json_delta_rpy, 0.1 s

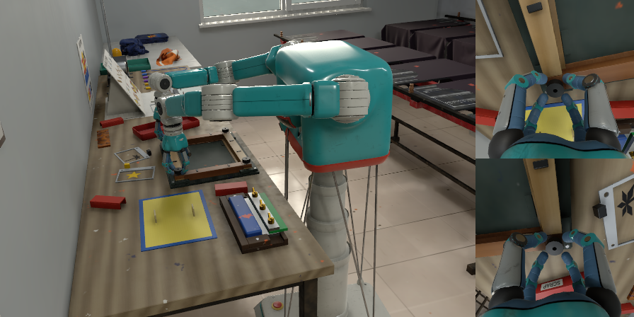R 525 -362 51, 0 -1 -100, 69 -72 0, 37, tips 0 -25 123, 25 0 123, 0 25 124, -25 0 124. L 488 -55 50, 1 0 -100, -77 -63 -1, 37, tips 0 25 123, 24 0 123, 0 -25 123, -25 0 123. Base. Camera 428 1283 672, -9 -91 -41, -99 13 -6

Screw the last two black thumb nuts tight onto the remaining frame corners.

{"right": {"rotation": {"roll": 0.0, "pitch": 0.1, "yaw": 12.6}}, "left": {"position": {"x": 0.3, "y": -0.8, "z": -0.1}, "rotation": {"roll": -0.6, "pitch": -0.2, "yaw": 12.7}}}
